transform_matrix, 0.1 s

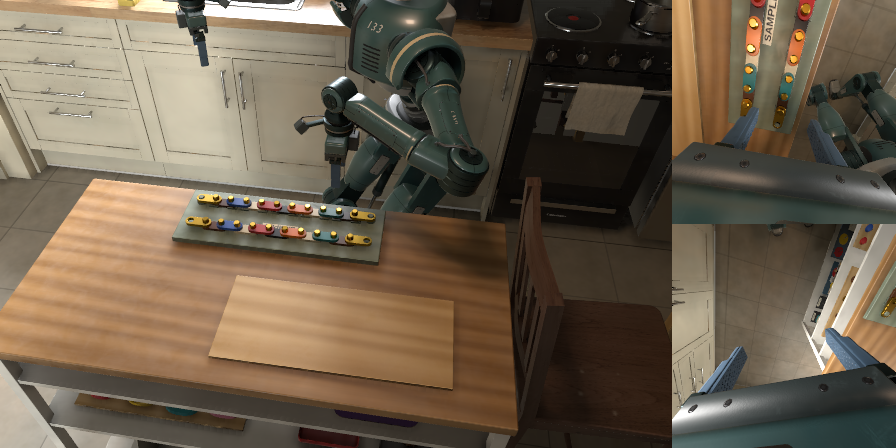R 525 -185 269, 0 0 -100, 0 100 0, 110. L 297 301 168, 1 0 -100, -47 -88 0, 69. Base. Camera 639 1299 1043, -23 -67 -71, -95 32 0
right matrix: -1.000 -0.001 0.000 0.525 -0.001 1.000 0.000 -0.185 0.000 0.000 -1.000 0.269; gripper: 0.110
left matrix: 0.884 -0.467 0.010 0.297 -0.467 -0.884 -0.001 0.301 0.009 -0.004 -1.000 0.168; gripper: 0.069
base: 0.000 0.000 0.000

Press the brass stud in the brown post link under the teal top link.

right matrix: -1.000 0.000 0.000 0.525 0.000 1.000 0.000 -0.185 0.000 0.000 -1.000 0.269
left matrix: 0.884 -0.467 0.005 0.297 -0.467 -0.884 0.001 0.301 0.004 -0.003 -1.000 0.173; gripper: 0.104
